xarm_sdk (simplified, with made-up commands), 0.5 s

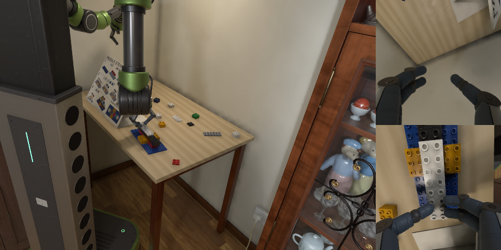R 336 -150 51, -1 -1 -100, -75 66 0, 15, tips 0 -16 128, 12 16 130, -12 16 130. L 783 206 327, 37 1 -93, -35 93 -13, 44, tips 0 31 145, 12 -30 147, -12 -30 147. Base. Camera -706 -623 698, 85 20 -48, 28 -95 11
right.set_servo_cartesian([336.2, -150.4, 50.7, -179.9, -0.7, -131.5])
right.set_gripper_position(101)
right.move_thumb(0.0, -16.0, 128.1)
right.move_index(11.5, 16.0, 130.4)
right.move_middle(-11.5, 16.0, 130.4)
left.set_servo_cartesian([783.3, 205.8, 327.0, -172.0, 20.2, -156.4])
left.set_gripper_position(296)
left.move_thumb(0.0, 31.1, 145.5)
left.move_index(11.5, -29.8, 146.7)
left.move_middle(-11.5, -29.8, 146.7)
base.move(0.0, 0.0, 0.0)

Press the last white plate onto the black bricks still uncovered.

right.set_servo_cartesian([336.0, -150.2, 52.5, -180.0, -0.7, -131.5])
right.set_gripper_position(169)
right.move_thumb(0.0, -21.6, 128.8)
right.move_index(11.5, 20.7, 130.4)
right.move_middle(-11.5, 20.7, 130.4)
left.set_servo_cartesian([782.3, 205.8, 327.8, -171.9, 20.3, -156.4])
left.set_gripper_position(298)
left.move_thumb(0.0, 31.4, 145.5)
left.move_index(11.5, -30.2, 146.8)
left.move_middle(-11.5, -30.2, 146.8)
base.move(-0.1, 0.0, 0.0)
